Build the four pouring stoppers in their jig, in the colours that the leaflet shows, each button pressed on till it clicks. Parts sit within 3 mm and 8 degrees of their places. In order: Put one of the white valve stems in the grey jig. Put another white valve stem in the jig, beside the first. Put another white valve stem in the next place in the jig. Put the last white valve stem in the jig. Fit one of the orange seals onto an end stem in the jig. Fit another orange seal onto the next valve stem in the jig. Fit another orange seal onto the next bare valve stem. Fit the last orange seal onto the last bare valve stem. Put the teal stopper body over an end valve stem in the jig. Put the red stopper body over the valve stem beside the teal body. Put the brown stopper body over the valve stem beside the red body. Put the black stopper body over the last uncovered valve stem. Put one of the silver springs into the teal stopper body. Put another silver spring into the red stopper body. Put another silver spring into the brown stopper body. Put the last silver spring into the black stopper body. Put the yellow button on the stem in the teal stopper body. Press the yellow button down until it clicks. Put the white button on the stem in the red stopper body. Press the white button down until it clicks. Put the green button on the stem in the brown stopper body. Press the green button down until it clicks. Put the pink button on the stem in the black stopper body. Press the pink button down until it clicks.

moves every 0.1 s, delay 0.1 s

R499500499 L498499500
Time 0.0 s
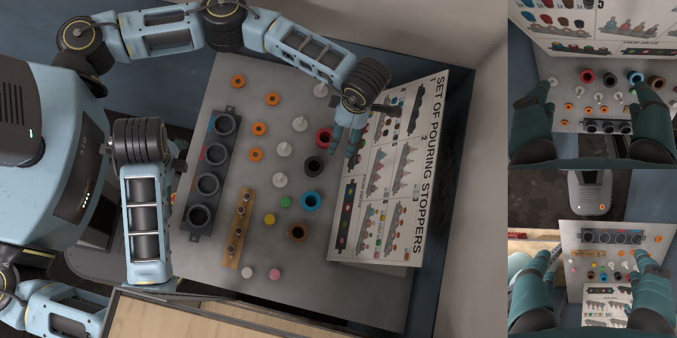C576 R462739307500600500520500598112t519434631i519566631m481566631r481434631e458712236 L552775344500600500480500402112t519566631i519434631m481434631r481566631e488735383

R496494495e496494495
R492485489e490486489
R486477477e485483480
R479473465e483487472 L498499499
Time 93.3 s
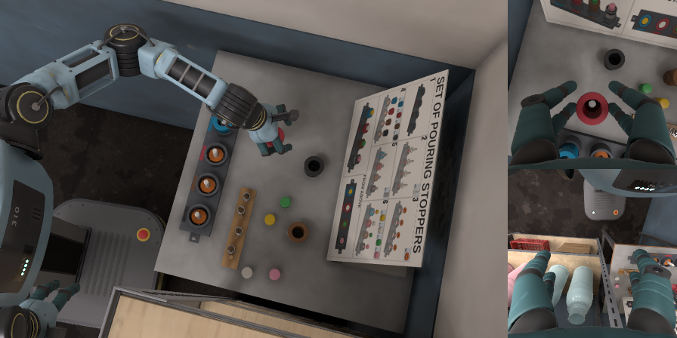C576 R417739241500600500517500599112t519434631i519566631m481566631r481434631e415718173 L512795344544590500499501400043t519530631i519471631m481469631r481531631e429766388

L434489488e468485528
L435493489500503502500m500504500e468481527
L439498490500503501500r500496500e470477523
L452506491500503502500e477478518
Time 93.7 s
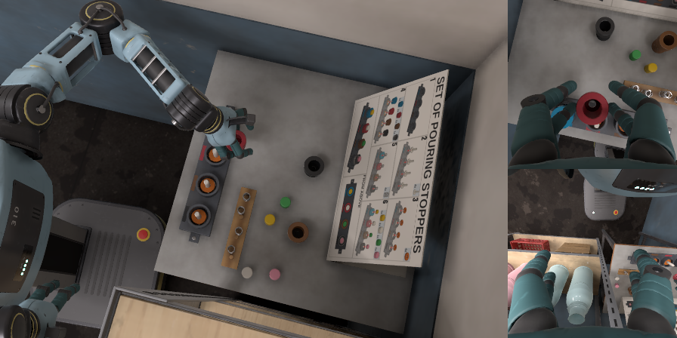C576 R416739241500600500517500599112t519434631i519566631m481566631r481434631e415718173 L490792340544590498495500400043t519530631i519471631m481470631r481531631e418760398

L467511494e484484512
L483512497
L493510499m500504499
Lr500495499
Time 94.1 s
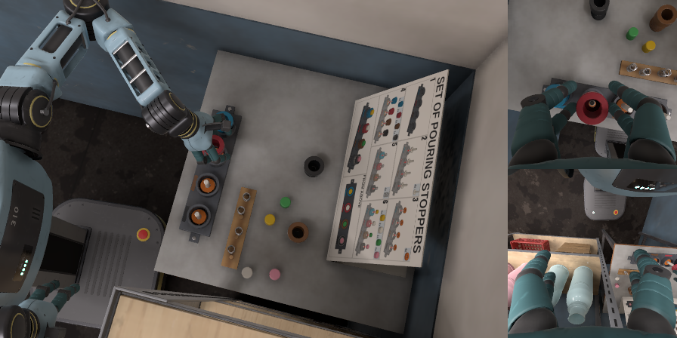C576 R417739241500600500517500599112t519434631i519566631m481566631r481434631e415718173 L482796339542591497493500400043t519530631i519471631m481470632r481531632e414755401

Lm500505499
hold
hold
L498504499r500495499
L498508499
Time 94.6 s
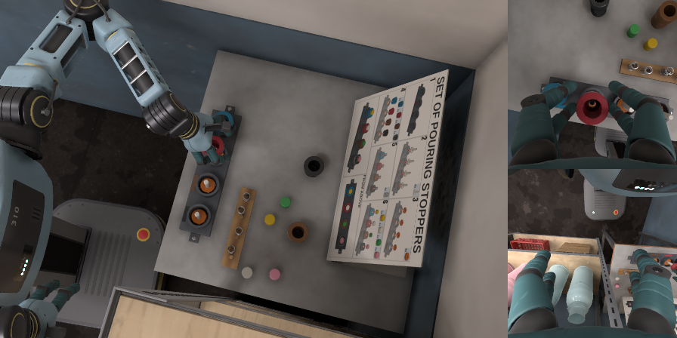C576 R416739241500600500517500599112t519434631i519566631m481566631r481434631e415718173 L482797339542591497493500400043t519530631i519471631m481470631r481530631e414756401

L498512499
L498514500
L498518500m500506499
L499521500r500494499
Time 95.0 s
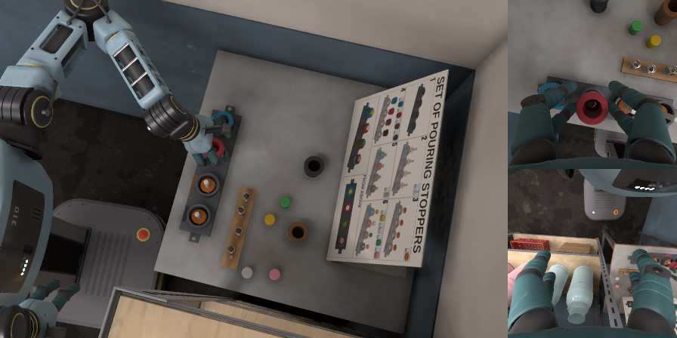C576 R417739241500600500517500599112t519434631i519566631m481566631r481434631e415718173 L482801339542591497493500400043t519530631i519471631m481470631r481530631e413757401

L499520500
L499515500
L498509500
hold
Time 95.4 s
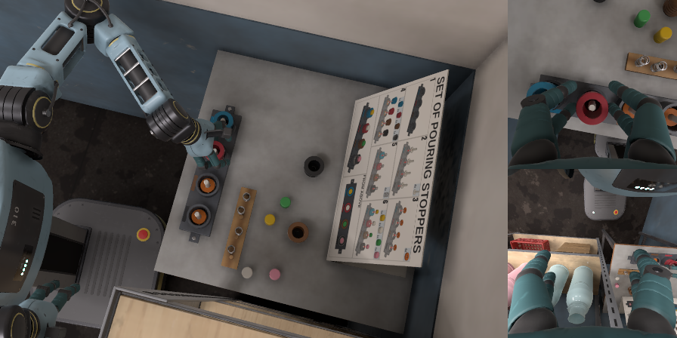C576 R417739241500600500517500599112t519434631i519566631m481566631r481434631e415718173 L482808339542591497493500400043t519530631i519471631m481470631r481530631e412758401

hold
hold
Lt500509500i500490500m500496499r500504499
Lm500495499r500506499
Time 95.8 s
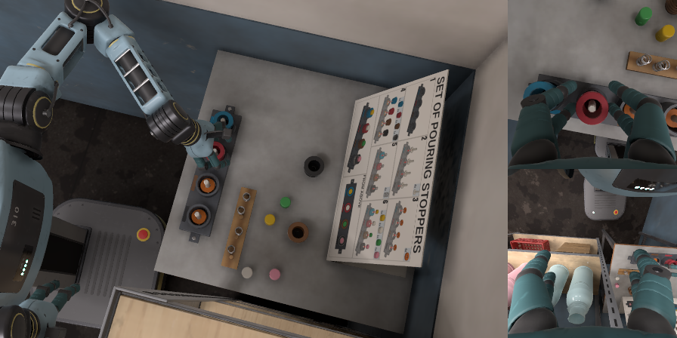C576 R417739241500600500517500599112t519434631i519566631m481566631r481434631e415718173 L482808339542591497493500400043t519530631i519471631m481470631r481530631e412758401

Lm500493499r500507499
Li500496500m500494500r500506500
hold
hold
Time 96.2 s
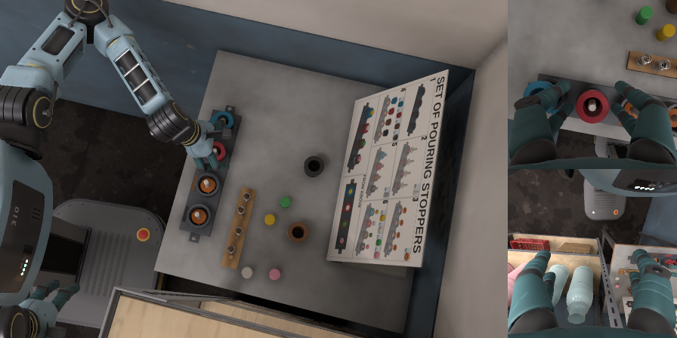C576 R416739241500600500517500599112t519434631i519566631m481566631r481434631e415718173 L482809339542591497493500400061t519539631i519462631m481463631r481537630e412758401

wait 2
L500489499
L503479497
L514475487
L526478475
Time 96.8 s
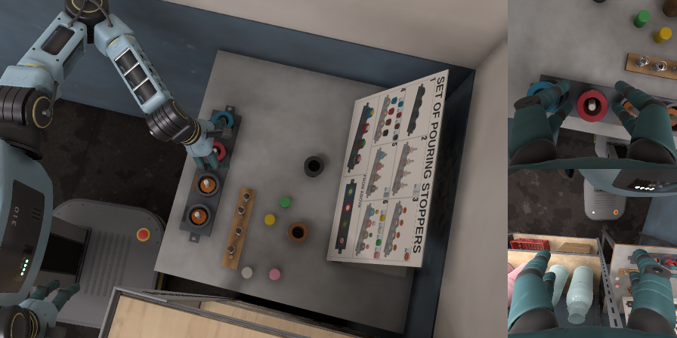C576 R416739241500600500517500599112t519434631i519566631m481566631r481434631e415718173 L483804338542591497493500400061t519539631i519461631m481462631r481538631e414760400

L537487463
L544494455500501499500
L546500452
L547502451
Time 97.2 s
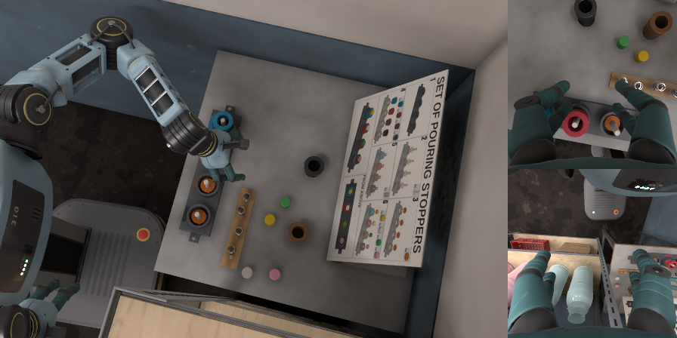C576 R417739241500600500517500599112t519434631i519566631m481566631r481434631e415718173 L496800326541591497493500400061t519539631i519461631m481462631r481538631e430773383

L546503453
L547504453
L547505454
L547506454e530494443
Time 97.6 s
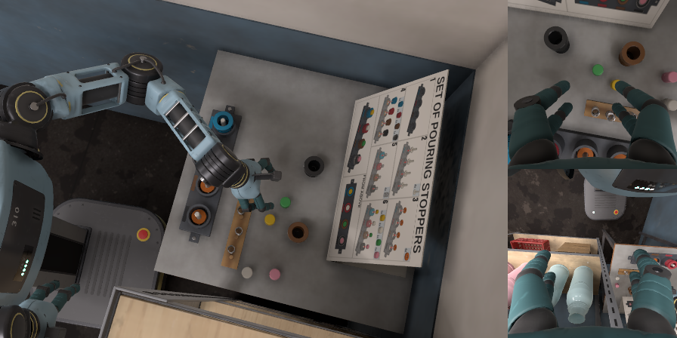C576 R416739241500600500517500599112t519434631i519566631m481566631r481434631e415717173 L510802311541591497493500400061t519539631i519461631m481462631r481538631e440775369

L545507455e526490445
L541509458e524482450
L533510468e518482462
L523510479
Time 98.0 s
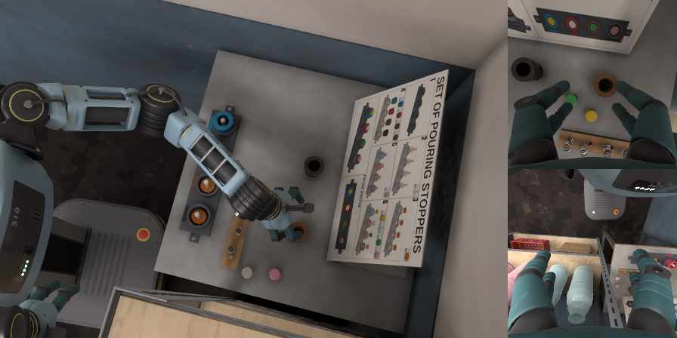C576 R417739240500600500517500599112t519434631i519566631m481566631r481434631e415717173 L527805293541591497492500400061t519539631i519461631m481462631r481538631e452769346

L512510490
L505509496
hold
L499503501
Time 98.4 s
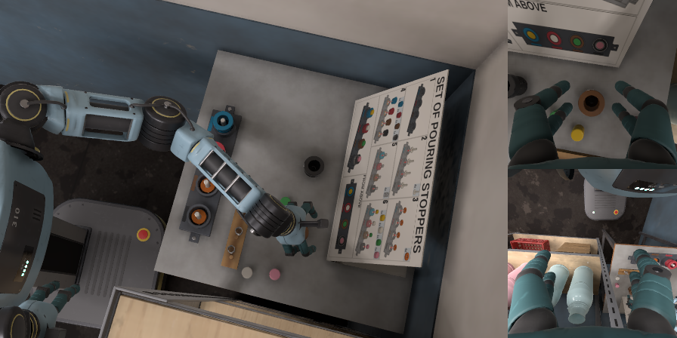C576 R416739241500600500517500599112t519434631i519566631m481566631r481434631e415717173 L532808289542591497493500400061t519539631i519461631m481462631r481538631e453768342

hold
hold
hold
hold
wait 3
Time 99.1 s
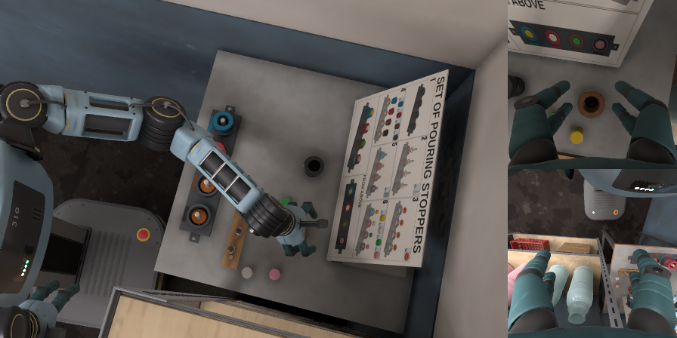C576 R416739241500600500517500599112t519434631i519566631m481566631r481434631e415717173 L532808289542591497493500400061t519539631i519461631m481462631r481538631e452768343

L499507502
L499515502
L499518502
L499515501
L499508501
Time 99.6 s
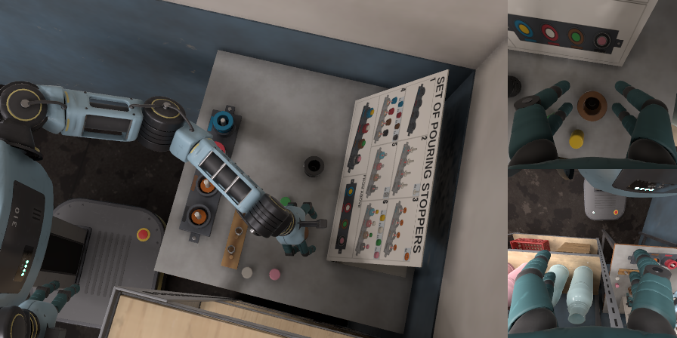C576 R416739241500600500517500599112t519434631i519566631m481566631r481434631e415717173 L532813290542591497493500400061t519539631i519461631m481462631r481538631e452770343

hold
hold
hold
L499500500t500495500i500505500m500505500r500495500
hold
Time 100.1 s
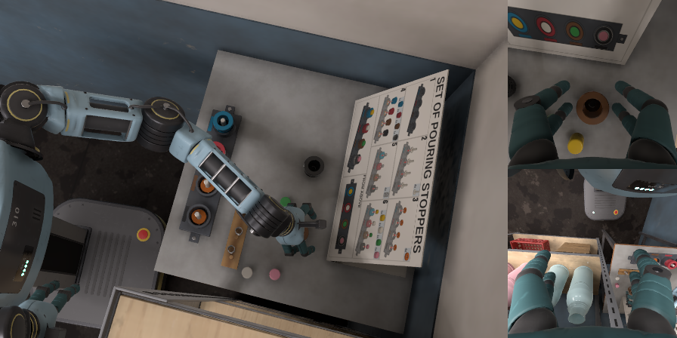C576 R416739241500600500517500599112t519434631i519566631m481566631r481434631e415717173 L532815290542591497493500400061t519539631i519461631m481462631r481538631e451770343

L499500500t500495500i500505500m500505500r500495500
Lt500495500i500505500m500505500r500495500
L499500501t500495500i500505500m500505500r500495500
L499498501t500497500
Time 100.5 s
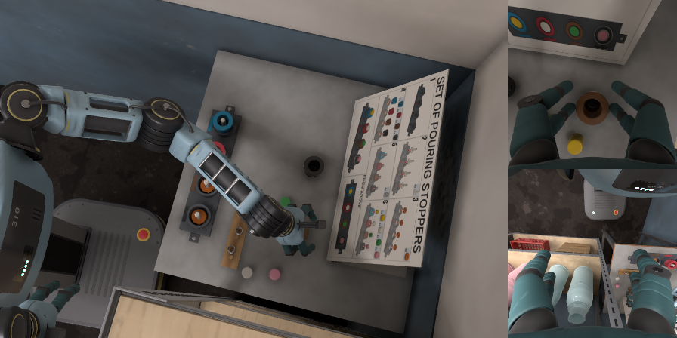C576 R416739241500600500517500599112t519434631i519566631m481566631r481434631e415717173 L532815290542591497493500400049t519532631i519467631m481467631r481533631e451770343

L495490503500503500500t500493498i500511498m500511498r500489498
L489480505500507500500t500489497i500517496m500518496r500482496
L477473511500513500500t500501500i500499500m500501500r500499500
L464472517500518500500
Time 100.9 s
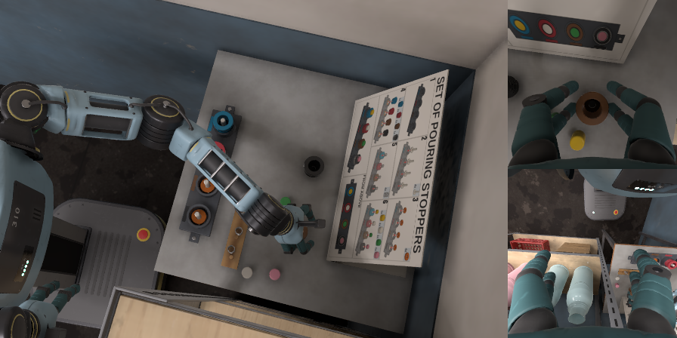C576 R417739240500600500517500599112t519434631i519566631m481566631r481434631e415718173 L530811291542590495488500401028t519523629i519479629m481471631r481529631e451770348

L454475522500522500500r500500501
L450478525500523501500
L448481525500523501500r500498500
L448483525501523502500
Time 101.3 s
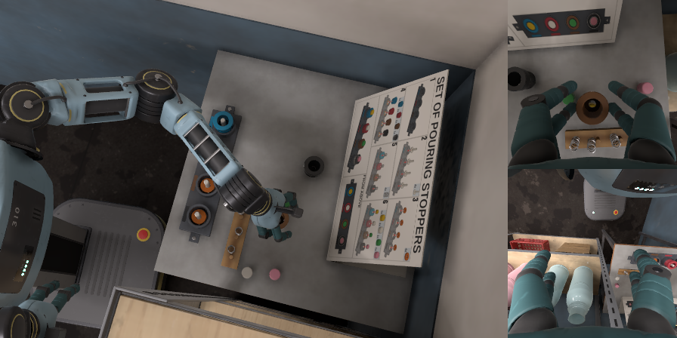C576 R416739241500600500517500599112t519434631i519566631m481566631r481434631e415718173 L515802298541590484464500407043t519530631i519471631m481469631r481531632e444771366

L447483525501523502500m500502500
L447484525500523502500r500497499
L447484525500523501500
L447486525500523501500m500503500
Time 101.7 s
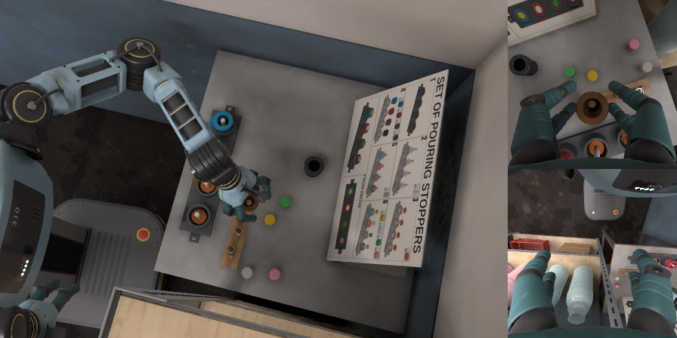C576 R417739241500600500517500599112t519434631i519566631m481566631r481434631e415718173 L498797307535590474440501420043t519530631i519470631m481469631r481531631e435767383

L448489524500522501500r500497500
L451495523500521502500
L462502517501517502500
L474508511501513502500m500504500
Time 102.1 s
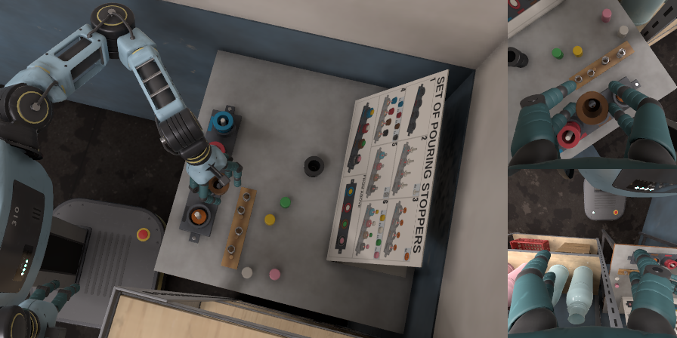C576 R416739241500600500517500599112t519434631i519566631m481566631r481434631e415718173 L481793315528590467422501437043t519530631i519470631m481469631r481530631e422757397

L486510505500508501500r500496500
L494509502
hold
Lr500496499
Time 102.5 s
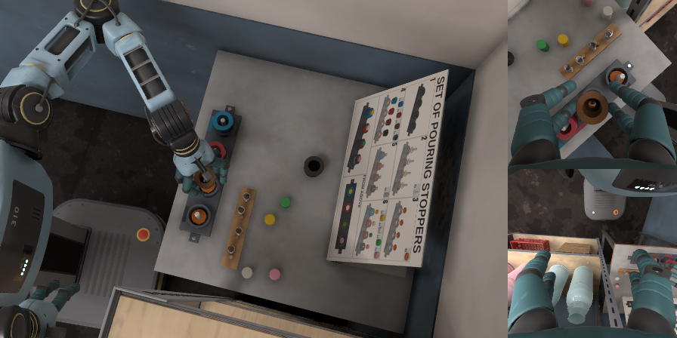C576 R417739241500600500517500599112t519434631i519566631m481566631r481434631e415718173 L476797317524590464417500445043t519530631i519470631m481470632r481530632e419755399

L498500500m500504499
hold
Lm500505499r500496499
hold
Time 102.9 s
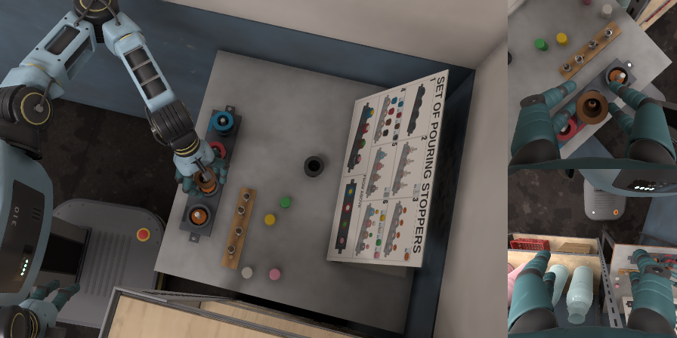C576 R416739241500600500517500599112t519434631i519566631m481566631r481434631e415718173 L476797317524590464417500445043t519530631i519470631m481470631r481530631e419754399

hold
Lm500505499r500495499
L499499499
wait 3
L499504499
L499508499
L499512499m500506498
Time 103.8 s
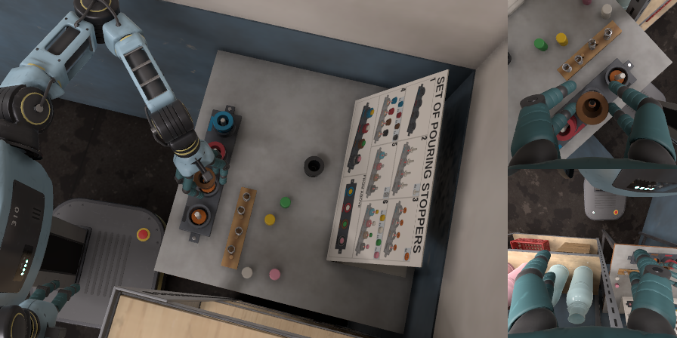C576 R416739241500600500517500599112t519434631i519566631m481566631r481434631e415718173 L476798317524590465417500445043t519530631i519470631m481470631r481530631e419755399

L498514499
L498518499r500494499
L498522499
L499520500
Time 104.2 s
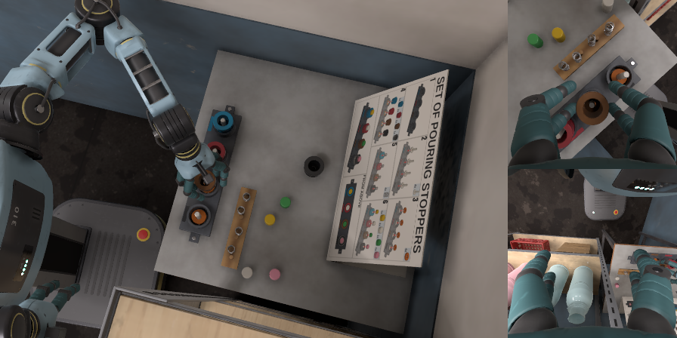C576 R416739241500600500517500599112t519434631i519566631m481566631r481434631e415718173 L476803317523591465417500445043t519530631i519470631m481470631r481530631e419756399

L499515500m500505499
L499508500
Lm500505500
Lr500493499
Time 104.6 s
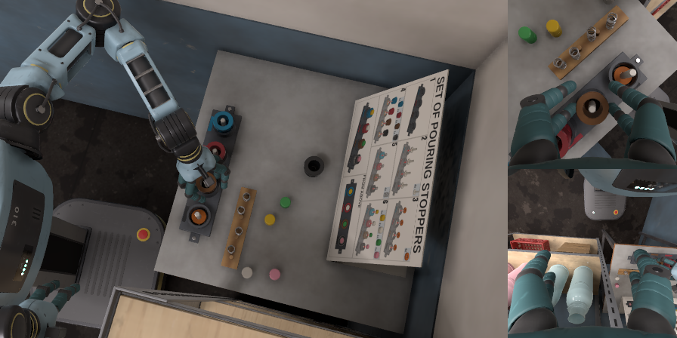C576 R417739241500600500517500599112t519434631i519566631m481566631r481434631e415718173 L476809317523590464416500445043t519530631i519470631m481470631r481530631e418758398

Lm500506500
hold
Lt500506501i500494501m500499500r500501500
Lt500509501i500491501m500495500r500505500
L499500500t500508500m500493500r500507500
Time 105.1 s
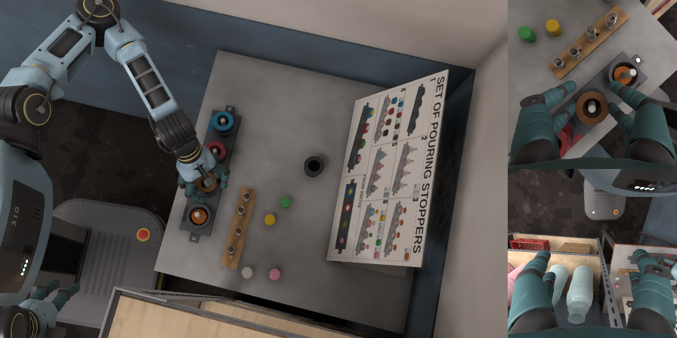C576 R416739241500600500517500599112t519434631i519566631m481566631r481434631e415718173 L476809317524590465417500445049t519533631i519468631m481469631r481531631e418758398

Li500495500m500493500r500507500
Lr500506500
hold
hold
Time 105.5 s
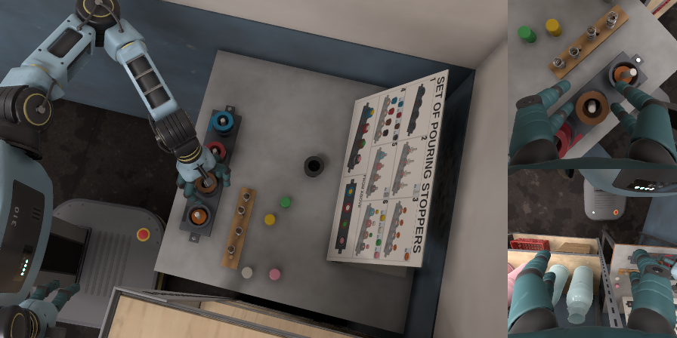C576 R416739241500600500517500599112t519434631i519566631m481566631r481434631e415718173 L476809317524590465417500445061t519539631i519461631m481462631r481539631e418758399

hold
L499489500
L502478500
L512468502500499500500
L526466504500498500500
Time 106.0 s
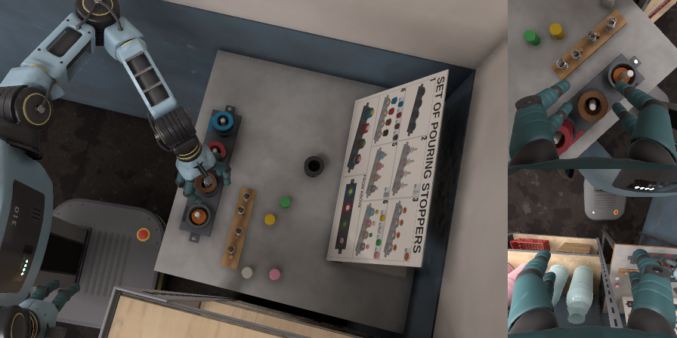C576 R416739241500600500517500599112t519434631i519566631m481566631r481434631e415718173 L477803317524590465417500445062t519539631i519461631m481462631r481539631e419757398

L543475507500497500500
L555487510500497500500
L562498511500496500500
L564505512500496500500
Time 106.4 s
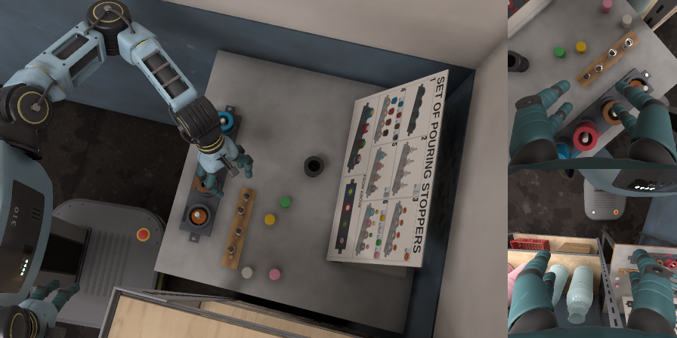C576 R417739241500600500517500599112t519434631i519566631m481566631r481434631e415718173 L491797319524591465418499442062t519539631i519461631m481462631r481539631e425760394

L564509512501496499500
L564510512501496499500
L564511512501496498500
L564511512501496498500
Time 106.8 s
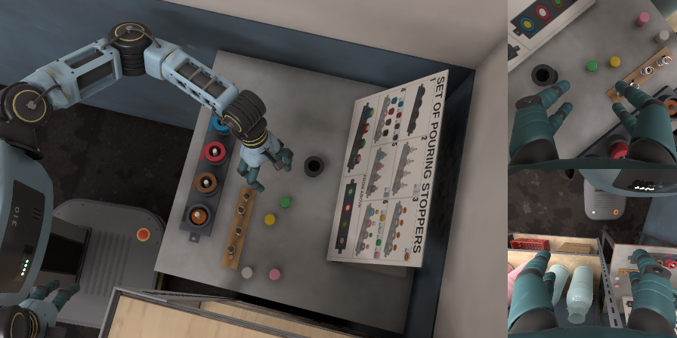C576 R416739241500600500517500599112t519434631i519566631m481566631r481434631e415717173 L514800323524591466421498439062t519539631i519461631m481462631r481539631e436764384

L562513512501496498500
L558513512501496498500
L545514509
L531513506501497498500
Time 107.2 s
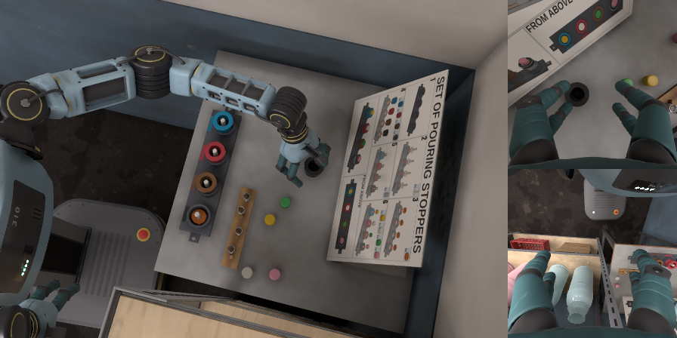C576 R417739241500600500517500599112t519434631i519566631m481566631r481434631e415717173 L537805327526591467423498436062t519539631i519461631m481462631r481539631e449761366

L516512504
L506509503
L501505502
hold
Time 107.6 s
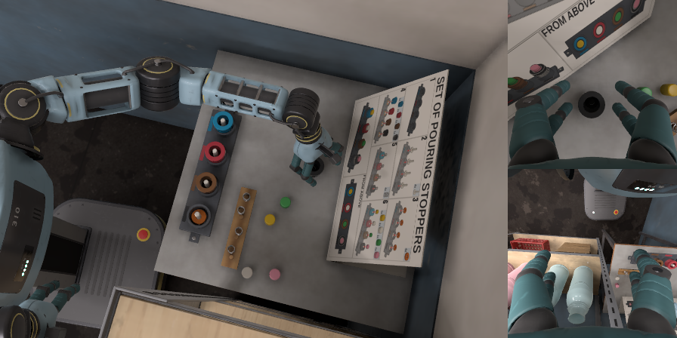C576 R416739241500600500517500599112t519434631i519566631m481566631r481434631e415717173 L542808328527591468424499435062t519539631i519461631m481462631r481539631e452761362

hold
hold
L499508499
L499515500
L499518500
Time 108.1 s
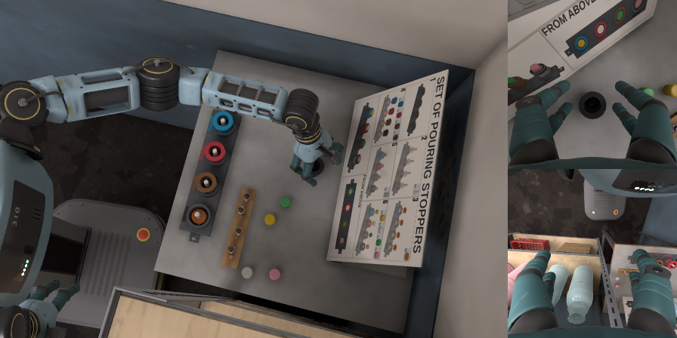C576 R416739241500600500517500599112t519434631i519566631m481566631r481434631e415717173 L542810328528591468424500435062t519539631i519461631m481462631r481539631e451761362

L499515500
hold
hold
L499500500
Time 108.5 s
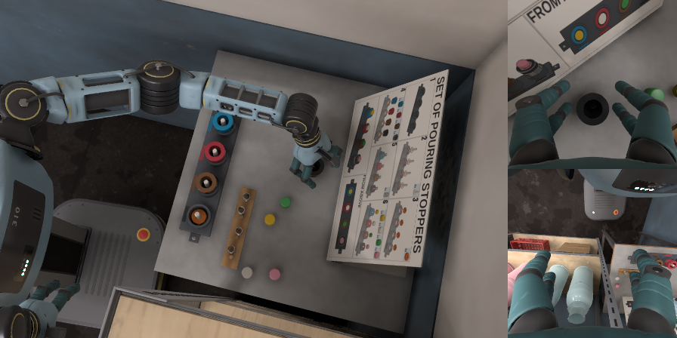C576 R417739241500600500517500599112t519434631i519566631m481566631r481434631e415717173 L542815328528591468424500435062t519539631i519461631m481462631r481539631e451763361

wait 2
Lt500495500i500505500m500505500r500495500
L498500500
Lt500495500m500505500r500495500
Lt500495500i500505500m500505500r500495500
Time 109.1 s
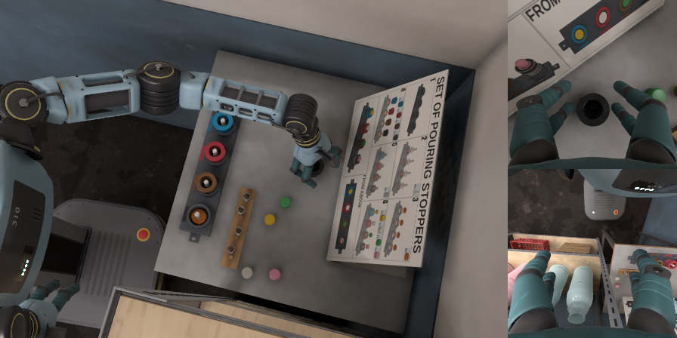C576 R417739241500600500517500599112t519434631i519566631m481566631r481434631e415717173 L542815328528591468424500434055t519536631i519464631m481464631r481536631e451763361

Lt500495500i500505500m500505500r500495500
L498498499t500497499i500504499m500504499
L491491496t500494499i500510498m500511498r500489498
L481484492t500490498i500517496m500517496r500483496
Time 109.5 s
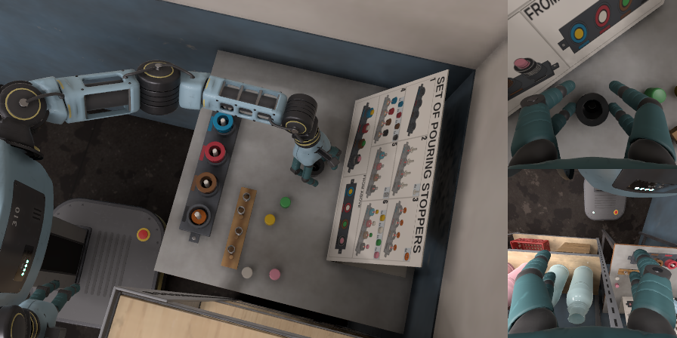C576 R417739241500600500517500599112t519434631i519566631m481566631r481434631e415717173 L542815328528591468424500434044t519530631i519470631m481469631r481532631e451763362

L465478484t500489498i500517496m500519495r500480495
L451477479t500504501i500495501m500501500r500499500
L441478474e474510533
L437480472r500498501
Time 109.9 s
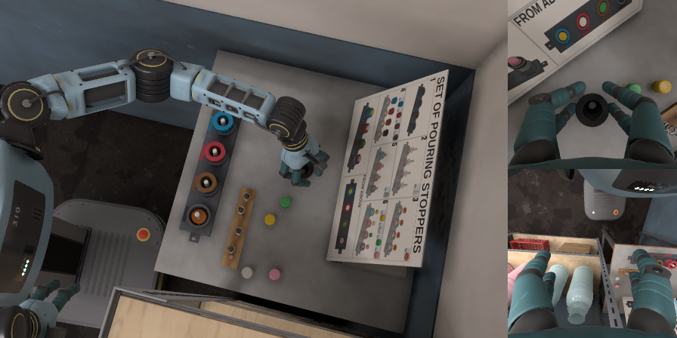C576 R416739241500600500517500599112t519434631i519566631m481566631r481434631e415718173 L530808323529590469425501434028t519524630i519480629m481469631r481531631e443766373

L437481471i500494501r500497500
L437481472
L437481472m500503500r500496499
L437481472
